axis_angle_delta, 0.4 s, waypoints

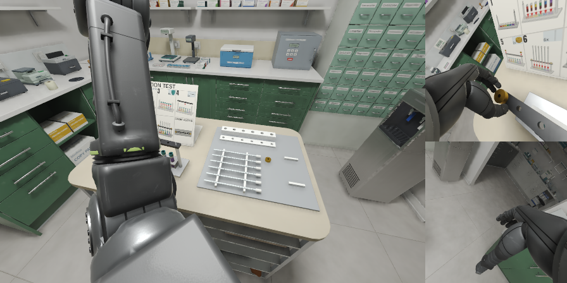R 414 -340 1117, 0 0 -100, 88 -48 1, 81, tips 13 -10 103, 18 89 104, 3 90 105, -11 90 102, -24 88 86. L 104 710 1023, 0 0 -100, 18 -98 0, 32, tips 12 -17 104, 20 -62 106, 5 -62 105, -8 -33 55, -18 -33 50. Base. Head 54 41. Camera 101 69 1402, 45 61 -65, 80 -59 0

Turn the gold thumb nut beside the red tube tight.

right position: 0.1 0.0 -0.1; rotation: 0.64 0.76 0.02 0.1; middle: 0.0 0.0 0.0
left position: 0.2 -0.1 -0.2; rotation: -0.08 0.76 -0.64 0.2; gripper: 2.4; thumb: 0.0 -0.5 0.0; index: 0.0 0.6 0.0; middle: 0.0 0.5 0.0; ring: 0.0 0.0 0.0; little: 0.0 0.0 0.0
base: 0.0 0.0 0.0
